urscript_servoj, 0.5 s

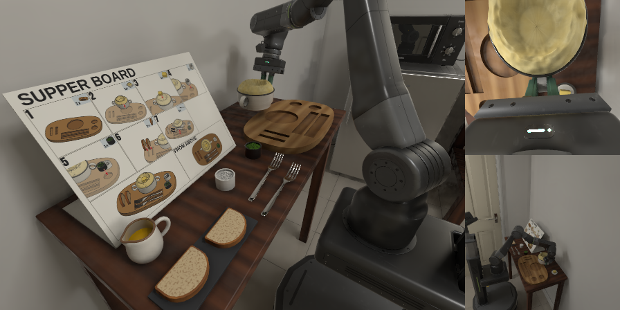R joints 28 41 59 15 89 57, 549 -267 84, -1 30 -96, 100 6 1, 15. Torso joints 308. Base. Camera 122 530 365, 50 -67 -54, -81 -59 -2
servoj([0.4884, 0.7147, 1.0271, 0.2589, 1.5530, 1.0015])
rq_move(220)
set_torso([0.308])
set_base([0.000, 0.000, 0.0000])

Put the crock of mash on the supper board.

servoj([0.6110, 0.6086, 1.2142, 0.2658, 1.5293, 0.8703])
rq_move(255)
set_base([0.000, 0.000, 0.0001])
